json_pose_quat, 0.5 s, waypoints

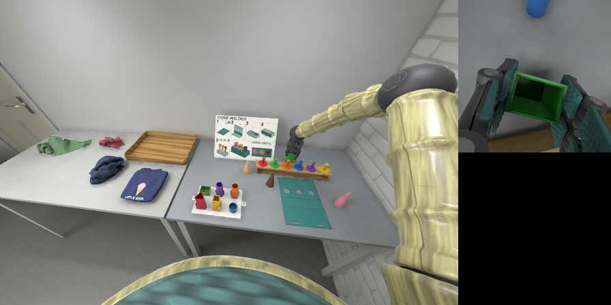R 943 -307 883, 33 -17 -93, -47 -88 0, 46. Base. Camera 135 10 1570, 74 10 -66, 13 -99 0
{"arm": {"position": [0.943, -0.307, 0.883], "rotation": [0.044, 0.953, -0.238, 0.182], "gripper": 0.046}, "base": [0.000, 0.000, 0.000]}

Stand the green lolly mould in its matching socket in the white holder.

{"arm": {"position": [0.924, -0.277, 0.987], "rotation": [0.039, 0.959, -0.213, 0.183], "gripper": 0.038}}
